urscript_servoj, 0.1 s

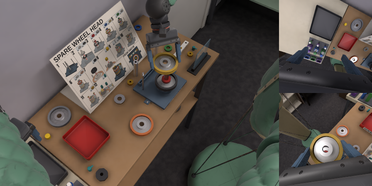R joints 96 36 -104 123 -62 58 -60, 526 40 1094, -39 40 -83, 71 71 0, 98. L joints -30 117 20 101 111 -73 20, 708 593 1187, 0 0 -100, 0 -100 0, 110. Torso joints 776. Camera 298 659 1903, 26 -47 -84, -88 -47 -1
servoj([1.6832, 0.6289, -1.8103, 2.1414, -1.0797, 1.0166, -1.0481]) # right
rq_move(28) # right
servoj([-0.5295, 2.0394, 0.3511, 1.7613, 1.9329, -1.2800, 0.3413]) # left
rq_move(0) # left
set_torso([0.776])

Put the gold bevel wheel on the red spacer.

servoj([1.6812, 0.6790, -1.8141, 2.1599, -1.0752, 1.0395, -1.0776]) # right
rq_move(51) # right
servoj([-0.5311, 2.0399, 0.3517, 1.7576, 1.9346, -1.2814, 0.3385]) # left
set_torso([0.775])
